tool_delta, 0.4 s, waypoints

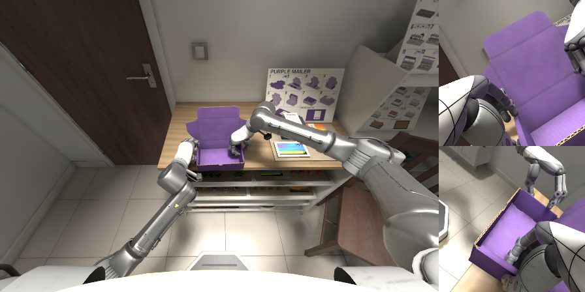R 104 604 469, 18 98 1, -98 18 -5, 7, tips 17 40 131, 24 62 132, 7 64 132, -11 69 131. L -112 587 459, 16 82 55, -3 56 -83, 35, tips 14 -25 134, 25 -76 135, 7 -76 136, -11 -77 131. Base. Head 0 50. Camera 1472, 0 77 64, 100 0 0

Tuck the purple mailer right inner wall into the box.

R501498506505500500493t504535483i498483493m499493498r500495500 L501503505498500500485t500499500i499509498m500500500r500500499 B500500500 E501500
